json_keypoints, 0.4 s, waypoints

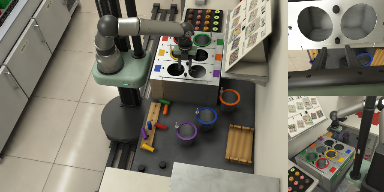R 119 454 266, 13 0 -99, -4 100 -1, 40. Base. Camera 1207 606 1501, -56 -21 -80, -21 97 -11
{"arm": {"points": [103.5, 454.3, 385.1, 120.6, 423.8, 266.4, 118.3, 483.8, 265.9]}, "base": [0.0, 0.0, 0.000]}

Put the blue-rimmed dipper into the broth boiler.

{"arm": {"points": [265.0, 526.9, 355.9, 268.7, 496.6, 236.0, 262.5, 556.4, 235.8]}}
